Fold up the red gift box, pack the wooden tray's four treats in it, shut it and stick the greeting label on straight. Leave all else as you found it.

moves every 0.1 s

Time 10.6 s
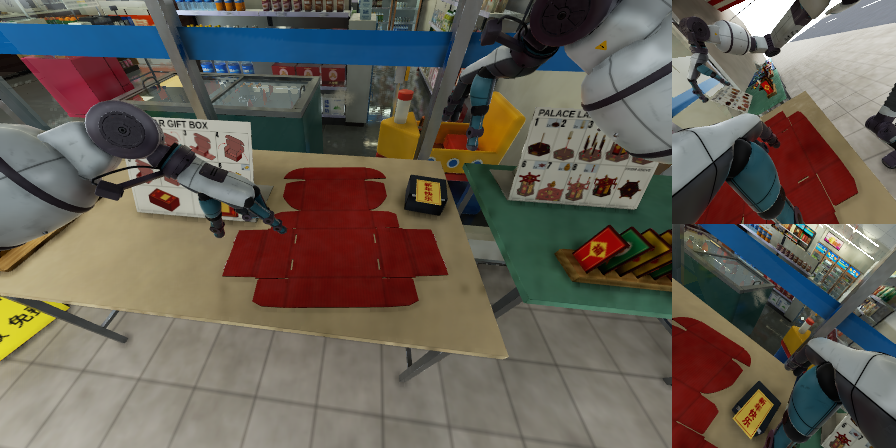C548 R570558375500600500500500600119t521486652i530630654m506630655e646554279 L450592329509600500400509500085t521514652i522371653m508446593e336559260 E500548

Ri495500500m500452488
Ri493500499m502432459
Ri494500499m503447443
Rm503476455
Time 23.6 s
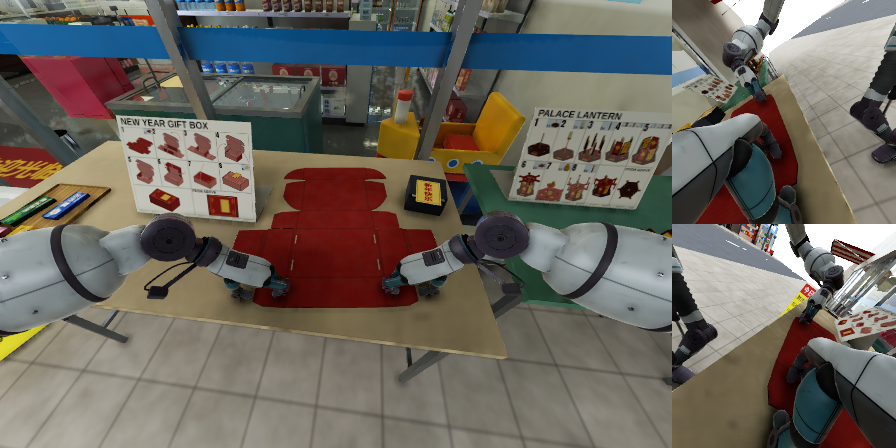C548 R543634310492600500400492501031t524522634i524592636m508555593e660567245 L452634311508600500400508500031t525479634i525408635m509446593e333566247 E500548

R498501500
R499501500t500501500 Lt500499500
hold
Ri500501499 L500501500t499499500
Lt499499500
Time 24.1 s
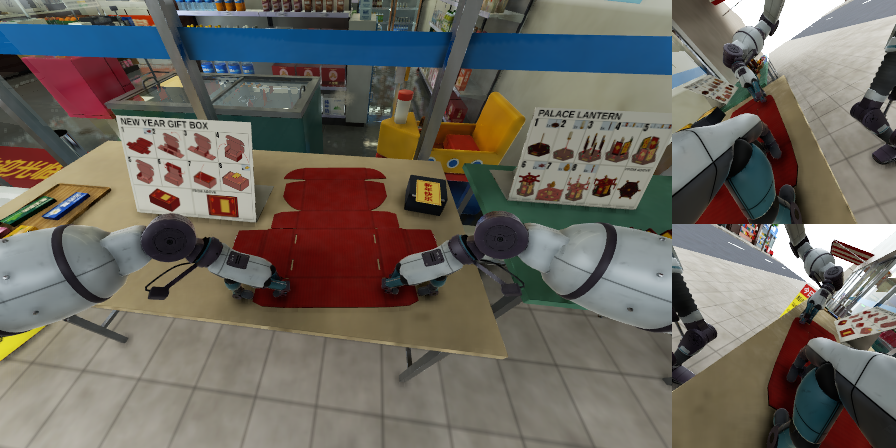C548 R542635310492600500400492501030t524524633i524593635m508555593e660568245 L452634311508600500400508500030t525477633i525408635m509446593e333566247 E500548

R499501500 L501501500t499499500
R498501500 L502501500t499499500
R498501500
hold
Rt500501500 Lt499499500
hold
R499500500 L501500500
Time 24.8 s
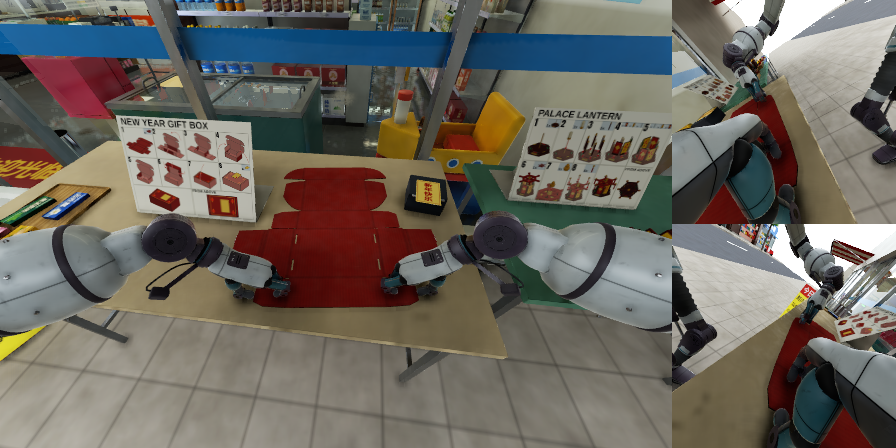C548 R542634310492600500400492501030t524523634i524593635m508555593e660568245 L452634311508600500400508499029t524476634i525408635m509446593e333567247 E500548

R497498500500499503500 L503497500499500497500
R496494500500499507500t500501499 L504494501500500493500t499499499
R497490500500500510500t499502498 L503490500500500489500
R498487499500500513500 L503487499500500487500
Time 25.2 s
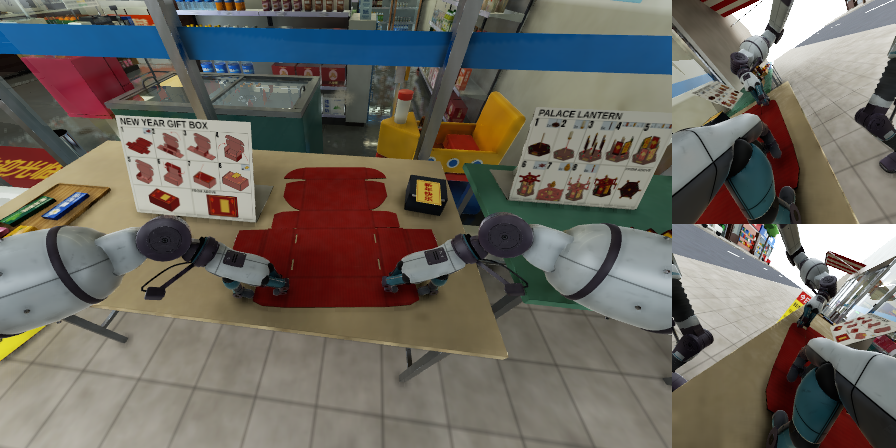C548 R541632310484599500401484500032t525521635i524593635m508555593e661567243 L453632310517599500401517499031t524479635i525408635m509446593e332565244 E500548

R497485499500500515500t499504497 L504485500500500486500t499496497
R494484499500500514500 L505484500500500486500
R490483500500500511500t499505497 L509482501500500489500t499495497
R486482500499500508500 L514481501500500492500t499495497
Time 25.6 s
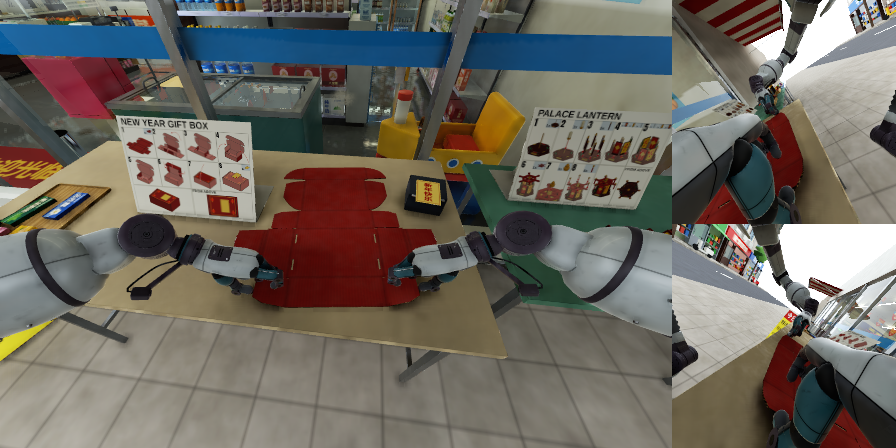C548 R540626310468595501405468500032t524521633i524593635m508555593e663565238 L454625311533595500405533499031t524478633i525408635m509446593e330563240 E500548

R480482500t500505498 L520483500t499495498
R475485500e495505515 L524485501
R470489500 L529489501
R467494501t501500503i500498501 L532493502t500500503i500502500e510513522
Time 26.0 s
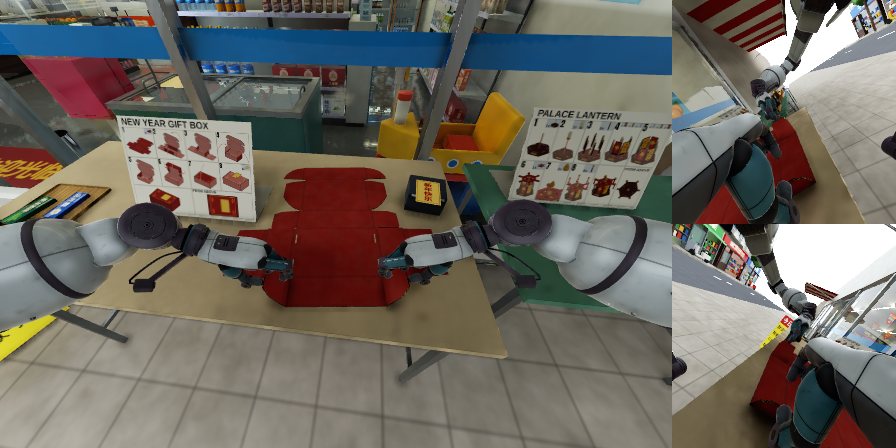C548 R533617310464593500407464501026t524528629i524593635m508555593e661565243 L461616311536593500407536499025t524472629i525408635m509446593e332565244 E500548

R466501501t500498504i500497500 L533501502t500502504e512516524
R467510501t501500504i501494499m500500497 L534509502t501500504i501505499m500500497e514521523
R469517501t501503503i502489497m500499496 L531517502t500497503i501510497m500501496e514522520
R473516501t501509499i502489497m500500496 L527516501t501491499i502511497m500501496
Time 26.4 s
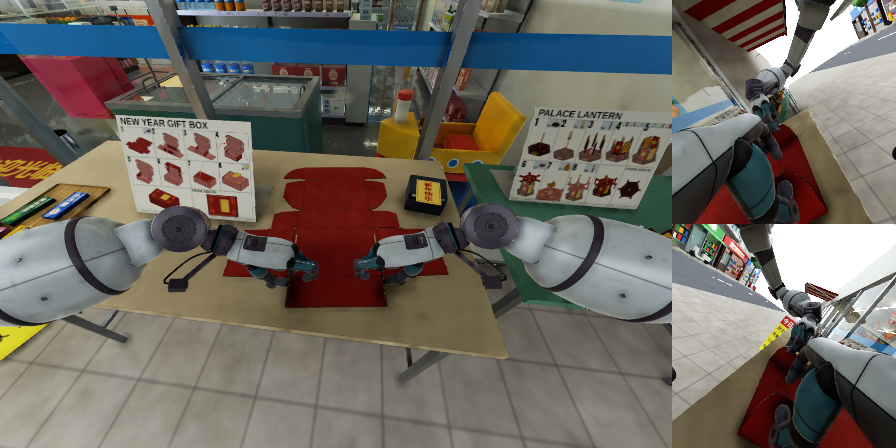C548 R520617310464593500407464501023t524528632i525588634m508555591e656573252 L475617311537593500407537499022t524471632i525412634m509446591e338572253 E500548

R480517499t500505499i500496499m500500496 L520517499t500495499i500504499m500500496
R485518498t500503500i500499501m500500496 L515518498t500497500i500501501m500500496
R489520499m500500496 L511520499m500500496
R491520500t500502500i500498500 L509520500t500498500i500502500m500499497
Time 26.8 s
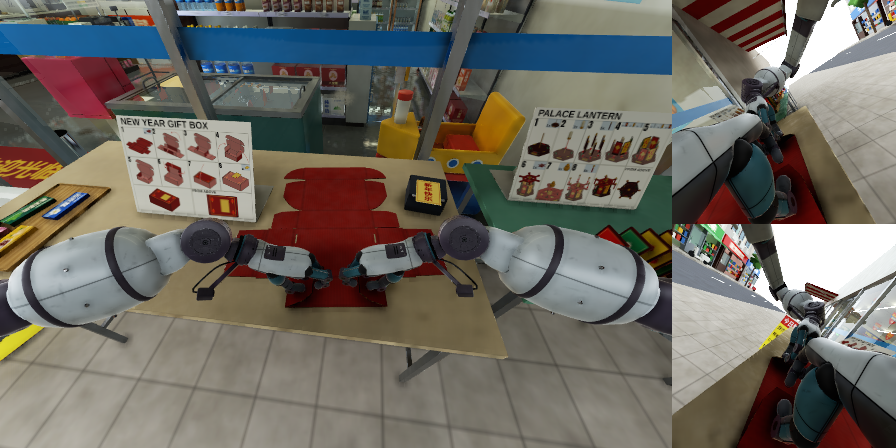C548 R511626310463593500407463501011t525536631i526581633m508554585e651580256 L483626311537593500407537499011t525464631i526419633m509446586e342579258 E500548

R495516500t500504500i500496500m500500499 L505515500t500497500i500504500m500499499
R498510500t500505500i501495500 L502510500t500496500i501505500
R500505499t500505499i501495499 Lt500495499i501505499
R501501499t500505499 L499500500t500495499
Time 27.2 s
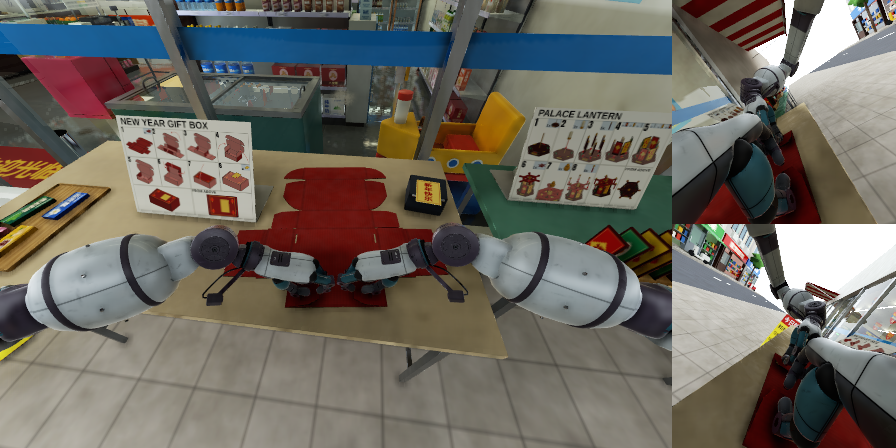C548 R510631310463593500407463501004t524540631i527576633m508555584e650582256 L485630311537593500407537499005t525460631i527424633m509445584e343582258 E500548

R504491500t500501500i500499500m500500502 L495491500t500498500i500501500m500500502
R510481501500500500500t500496502i499504502m500500506 L490481500500500500500t500504502i499496502m500501506
R516479500500500497500t500493503i499506503m500500508 L484479500500500504500t500507503i499494503m500500507e490480497
R519483499500500492500t500496502i499504502m500500507 L481483499500500508500t499505502i499496502m500500506e491478500
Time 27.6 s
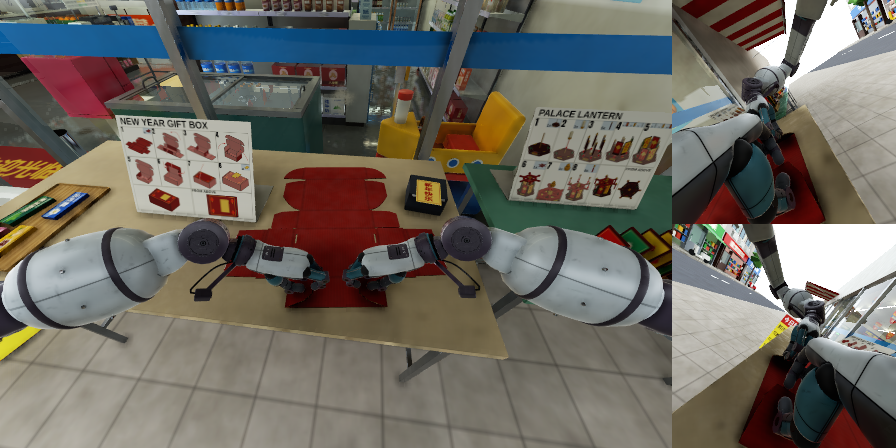C548 R514625310465594500406465501007t524539633i526578634m508554589e653578255 L480624311535594500406535499007t525461632i526422634m509446590e340577256 E500548

R521488500500500488500t500498501e507478504 L479489500500500512500e494480503
R522493501500500485500t500502500i500499500 L478494500499501515500t500497500i500502500
R523498501500500484500t500504499i500498499 L477498501499501516500t500496499i500502499
R521502501499500484500t500508498i501495498m500500497 L479502501499500516500t501492498i501506498m500500497
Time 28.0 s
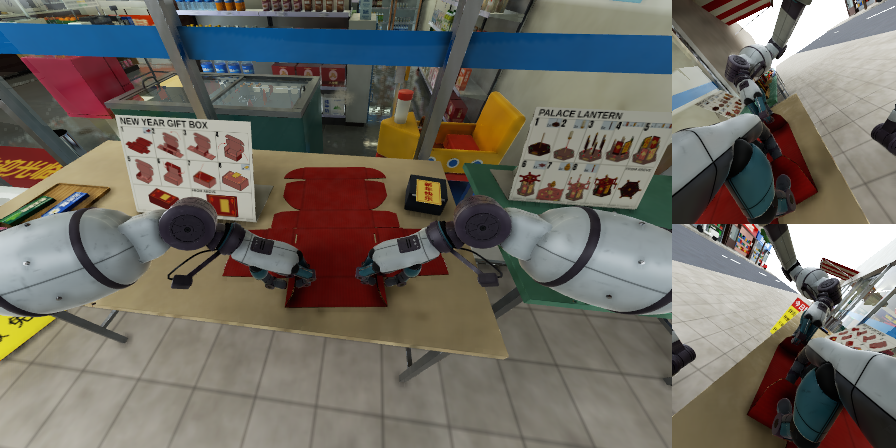C548 R524621310484599501401484501007t525539633i526579635m509554593e655570256 L470621310516599500401516500007t524461633i526421635m509446592e338569258 E500548

R515502501499500488500t501511496i502490496m500500496 L485503501499500512500t501489495i502510495m500500496
R508505502499500492500t502515493i503485493m500500496 L492506501499500508500t502485493i503515493m500500496
R503506501499500494500m500500496 L496507501499500506500t501490495i502512494m500500497
R502506501499499495500t500506498i501492497m500500497 L497506501499500505500t500495499i501507498m500500497
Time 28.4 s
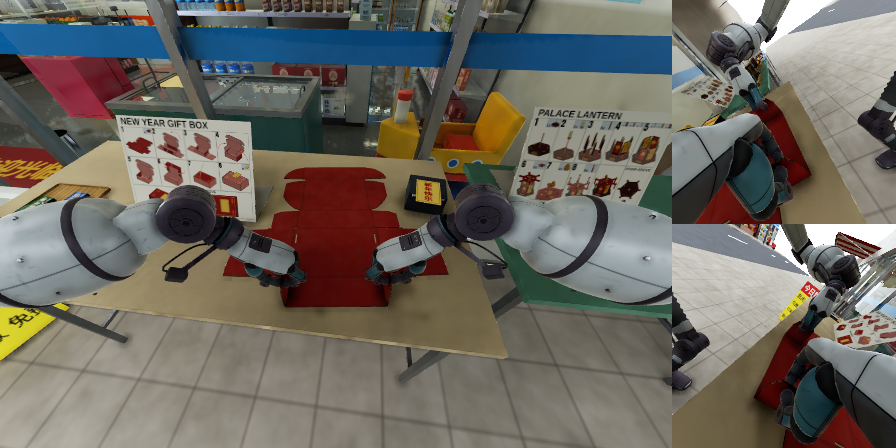C548 R529621310497600501400497501000t526551629i528571632m509554585e654568259 L466620311504600500400504499000t525450628i528429631m509446584e339567261 E500548

Rt500508498i501490497m500500497 Lt501493498i502510497m500500497
Rt501508497m500500496 Lt501492497m500500497
R500505501500500499500t501510496i502489496 Lt501490496i502511496m500499497
Rt501511495i502489496m500501498 Lt501489496i501511496
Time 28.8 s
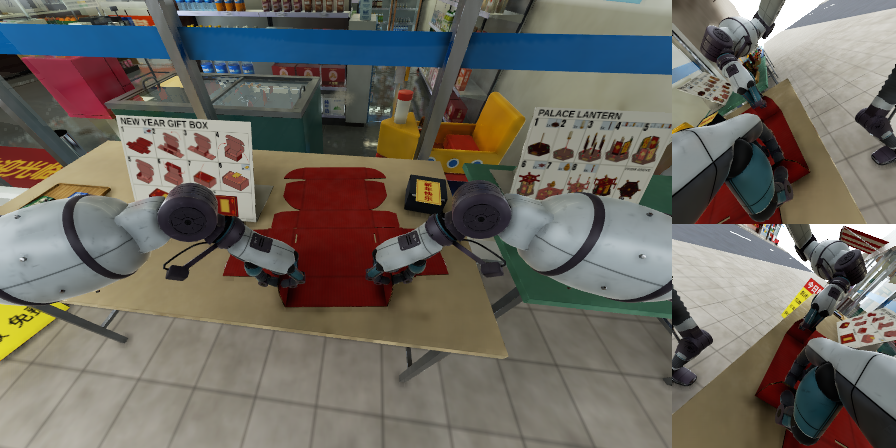C548 R529621311500600500400500500000t525550630i528570632m509554580e654568261 L465621311501600500400501499000t526450629i529430632m509446580e339567261 E500548

Rm500502498 Lm500499498
Rt501512495 Lt501488495i501512495m500499499
hold
hold
R501502500 L500502501
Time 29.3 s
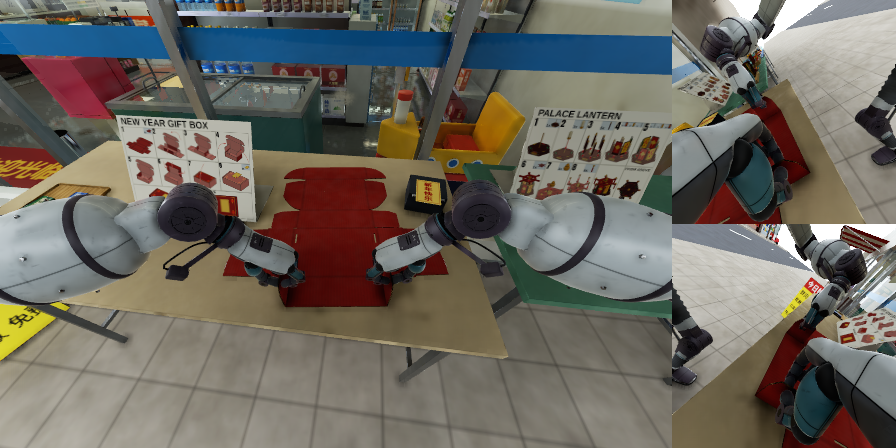C548 R529621311500600501400500500000t525551630i528570633m509556578e654568261 L465620311501600500400501499000t525450630i527430633m509444578e339567262 E500548

R501500500 L500499500
R500500500t501513493i502487494 L500499500
Lt502487493i503514493
hold
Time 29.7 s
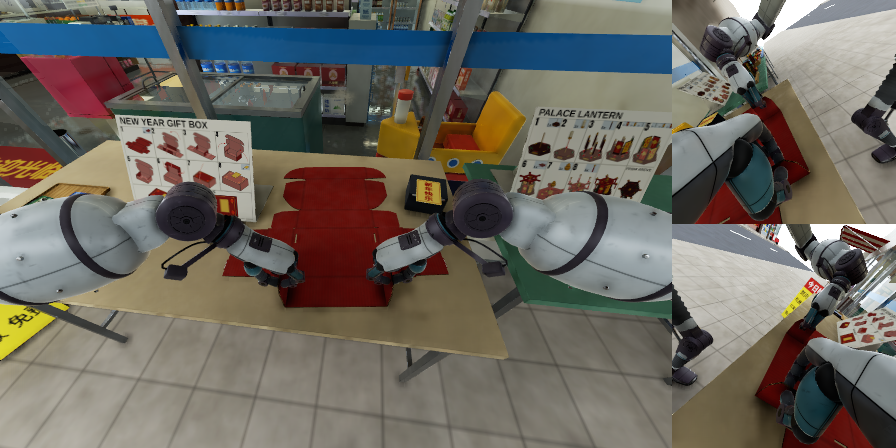C548 R530620310500600500400500500000t525551631i527570634m509556578e654568260 L465620311501600500400501499000t525449631i528430634m509444578e339567261 E500548

hold
hold
L500500499500501501500 B498500500
B491500500
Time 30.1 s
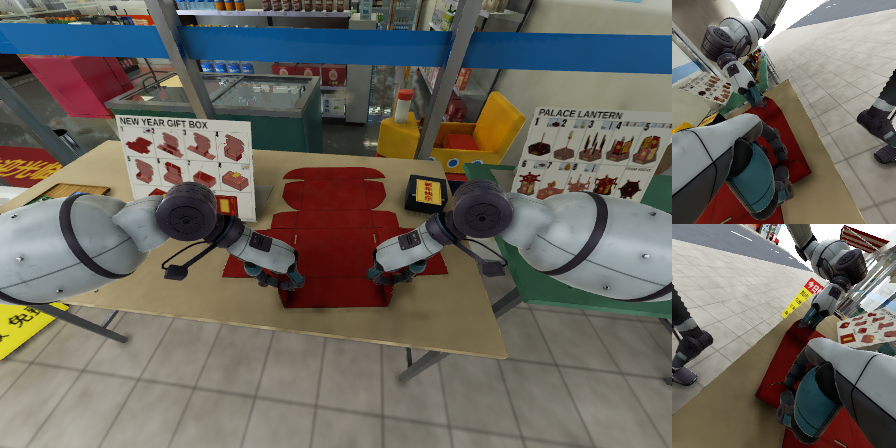C548 R529620310500600500400500500000t525551631i527570634m509556578e654568260 L465620311501600500400501499000t527449631i532430635m509444578e339567261 E500548

L500500499 B478500500
B464500500
B452500500
Lt501486493i498515491 B443500500
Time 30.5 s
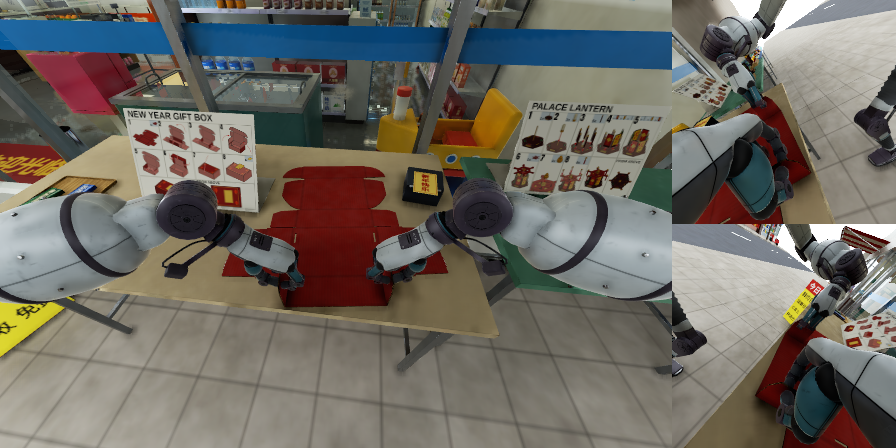C548 R529620310500600500400500500000t525551631i527570634m509556578e654568256 L465620311500600499400500499000t526449631i532430635m509444578e339567257 E500548

B439500500
B438500501
B441500501
B446499500
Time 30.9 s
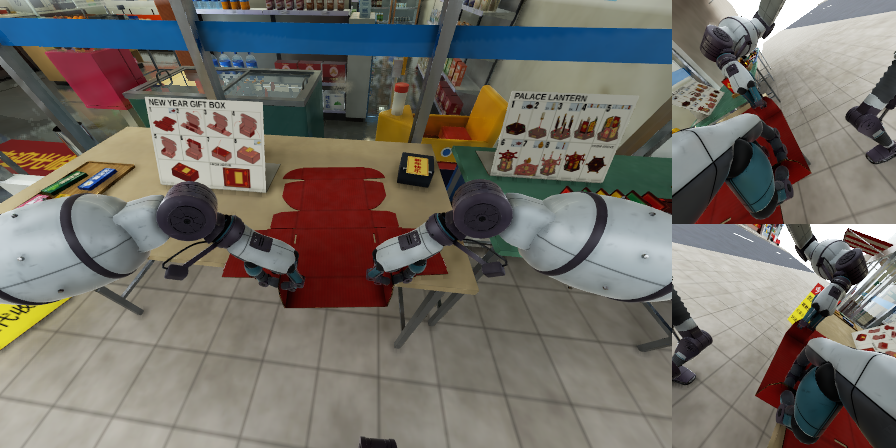C548 R529620310500600500400500500000t525551631i527570634m509556578e654568260 L465620311500600500400500499000t526449632i532430635m509444578e339567262 E500548

B455499500
B467500500
B480500500
hold
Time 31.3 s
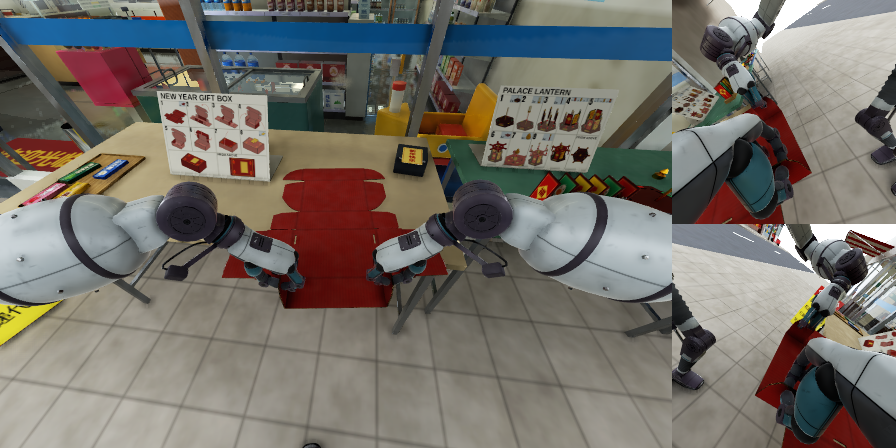C548 R529620310500600501400500500000t525551631i527570634m509556578e654568261 L465620311500600500400500499000t526449632i532430635m509444578e339567262 E500548

hold
hold
Lt502487492i498516490
hold
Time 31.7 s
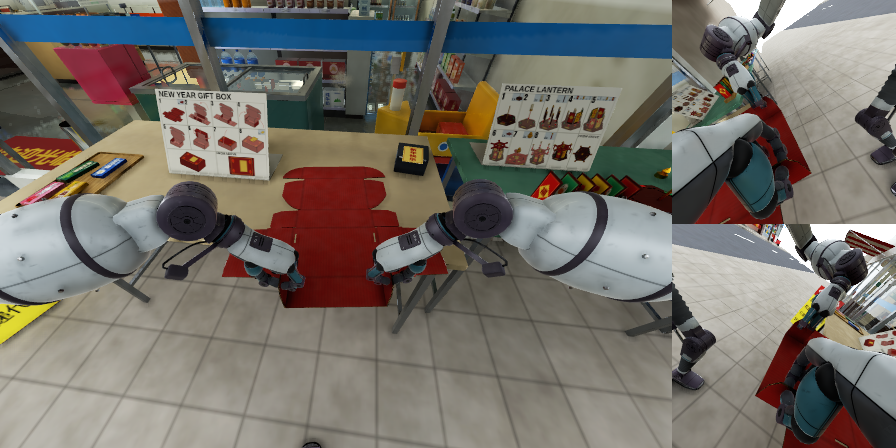C548 R529620310500600500400500500000t525551631i527570634m509556578e654568259 L465620311500600500400500499000t526449632i532430635m509444578e339567261 E500548

hold
hold
hold
L500500500500500500500
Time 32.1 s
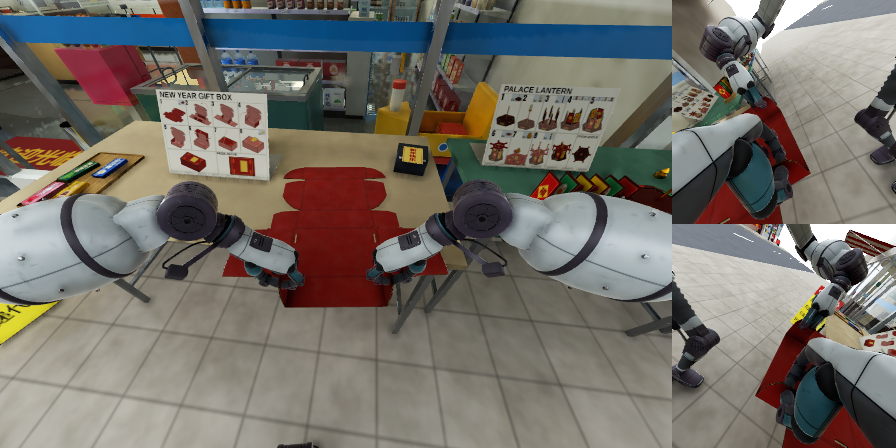C548 R529620310500600500400500500000t525551631i527570634m509556578e654568260 L465620311500600500400500499000t526449631i530431635m509444578e339567261 E500548

R500500500 Lt503490494i500512492
Lt501497498i500504498
Lt500501500i500499500
Rt503513492i503486493
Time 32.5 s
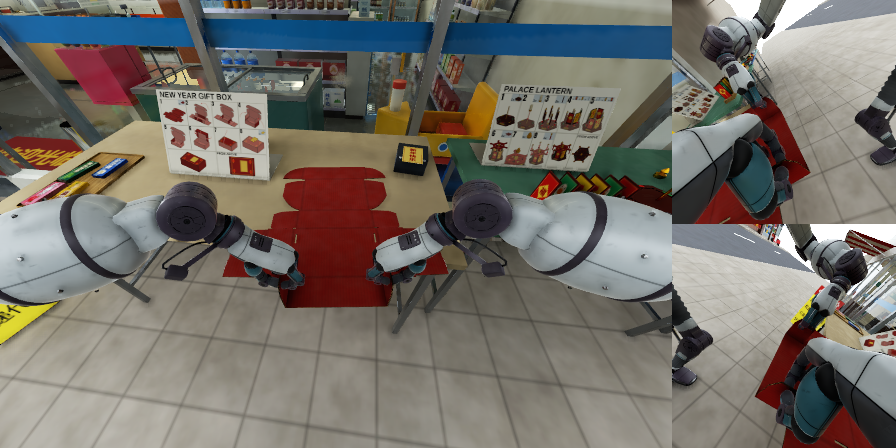C548 R529620310500600500400500500000t525551631i527570634m509556578e654568260 L465620311500600500400500499000t526450632i530430635m509444578e339567261 E500548

Lt500501500i500499500
Li500499500
Rt501515492i500486492 Lt500503500i500497500
Lt499509500i499493500m500501504
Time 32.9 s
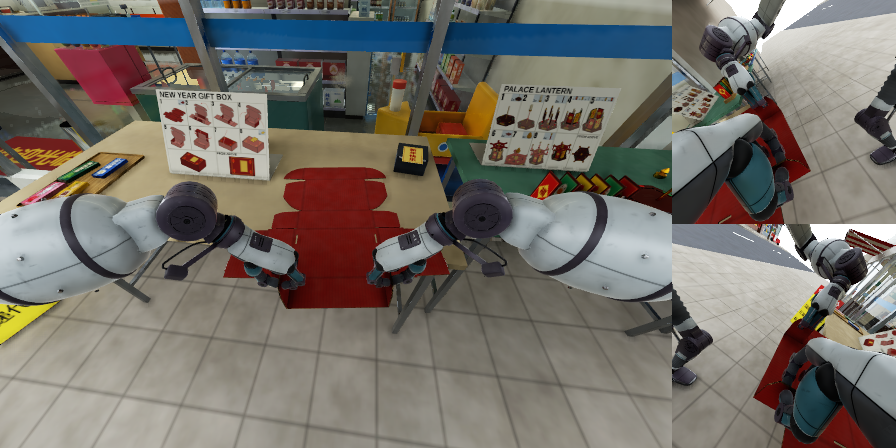C548 R529620310501600500400501501000t527551631i531569635m509556578e654568260 L465620311500600500400500499000t526451632i530428635m509444578e339567261 E500548

Lt499513501i497490500m500502508
Lt499510501i497493500m500502509
Lm500500509
Li499500500
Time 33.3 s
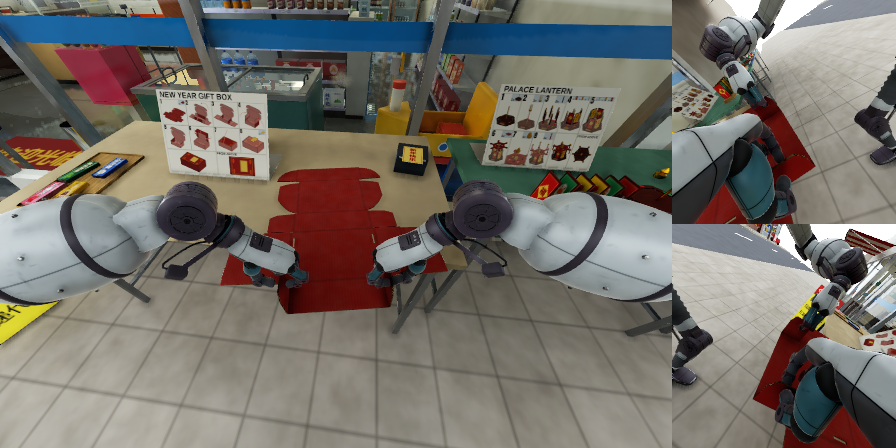C548 R529620310501600500400501501000t526552631i531569635m509556578e654568260 L465620311500600500400500499011t524464633i527419635m509446589e339567261 E500548

L500499500m500499504
L500495500
L500488502t500502500i499498500m499500502
L502474509t500506501i499495500m500500501
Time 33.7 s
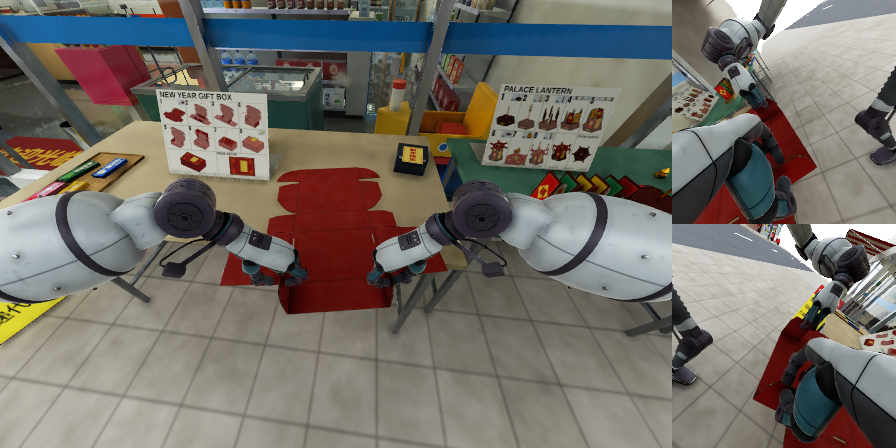C548 R529620310501600500400501501000t526552632i531569635m509556578e654568260 L465617311500600500400500499012t524465633i526419635m509446593e339566262 E500548

L504466518t500509501i499492500
L508475534t500509501i499491500
L512491546t500507500e521505534
L515506550e526510536
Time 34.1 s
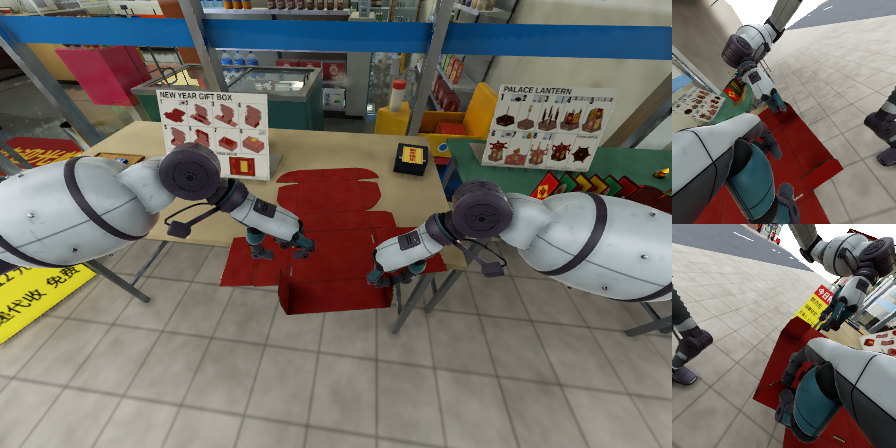C548 R529620310501600500400501501000t526552632i531569635m509556578e654568260 L468607324500600500400500499027t524475634i525409635m509446593e345566272 E500548

L517514549e527513533
L518520546e527515530
Rt502514492 L518522544e528514528
L518525544e529515526
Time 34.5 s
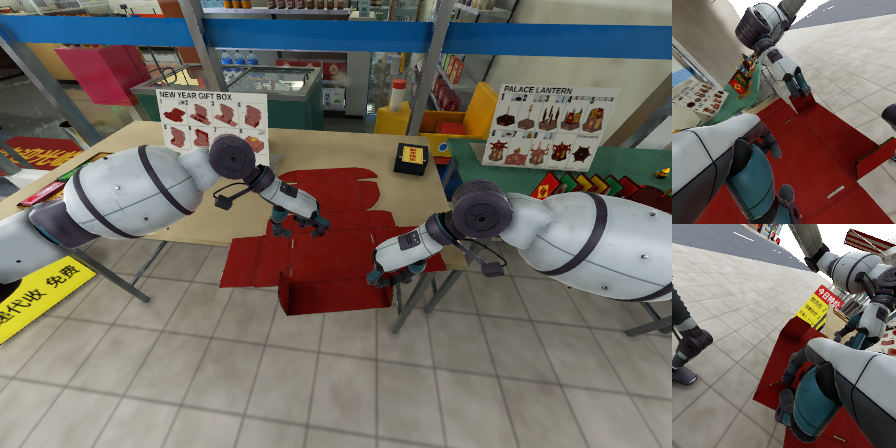C548 R529620310501600500400501501000t526552632i531569635m509556578e654568260 L475613342500600499400500499029t524476634i525408635m509446593e357572286 E500548

L517528541e528515523
L512537529e521517513
L507544515502500500500e513518503
L502536505
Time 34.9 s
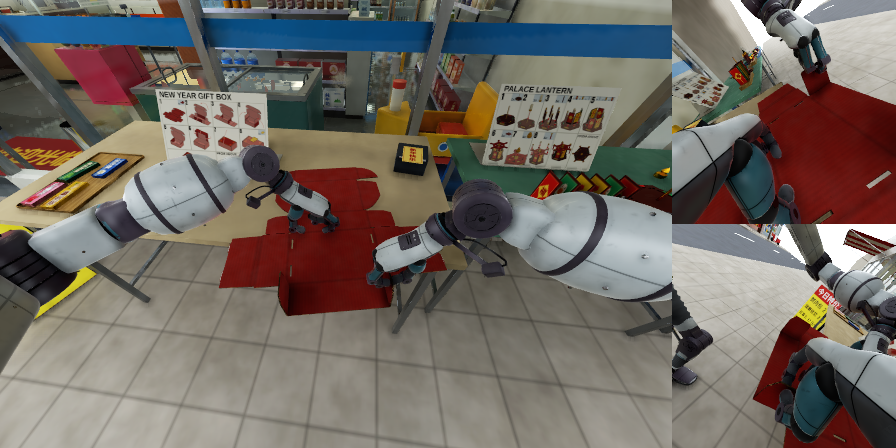C548 R529620310501600500400501501000t526552632i531569635m509556578e653568260 L481627357500600498400500499029t524476634i525408635m509446593e367579292 E500548

L499523500
L499511499501500500500
R500500501 L499511499
R498499506502499501500 L499511499i499499501
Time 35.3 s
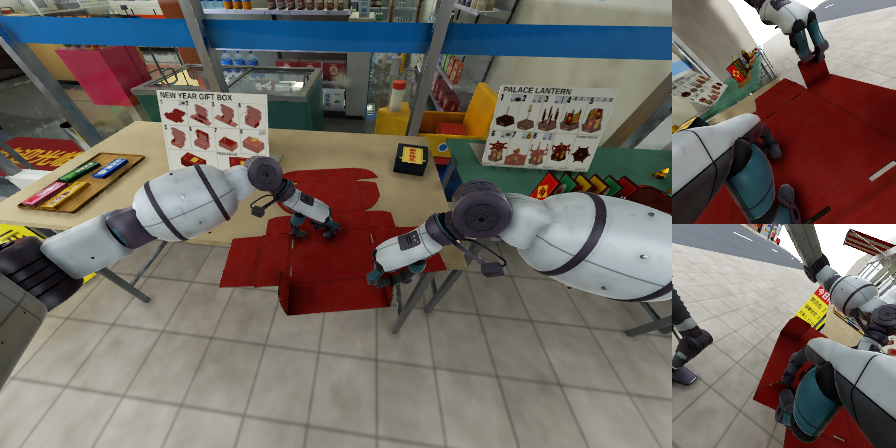C548 R529620310501600500400501501000t526552632i531569635m509556578e654568261 L482634358501600500400501500029t524476633i525408634m509446593e368582292 E500548

R497497512504499501500
R498495519506499500500 Li499499502
R499494525508500500500
R499496529510500500500t502515491i499486492 Li499499503
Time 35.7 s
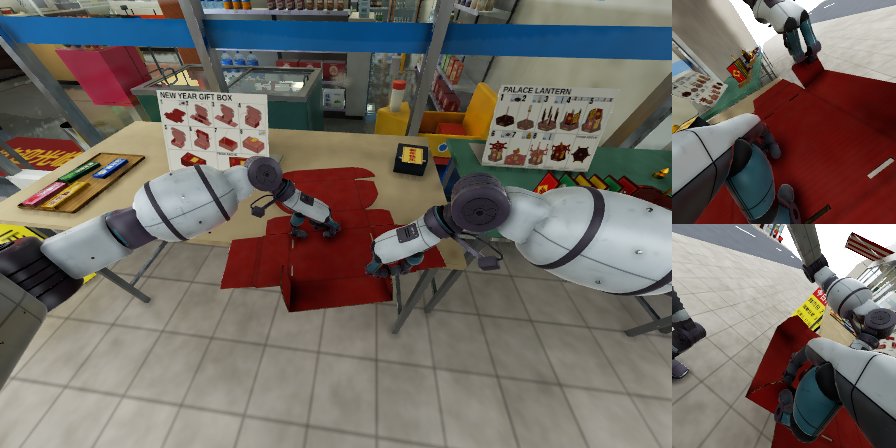C548 R529618317500600508400500500000t527551632i531569634m509556578e653568262 L482634358501600500400501499029t524476633i525408634m509446593e368582292 E500548

R499498532512500500500 L499511498t500500501i499498503
R499504533513500501500
R500510532513500501500i496485491 Li499497503
R501517528511500500500
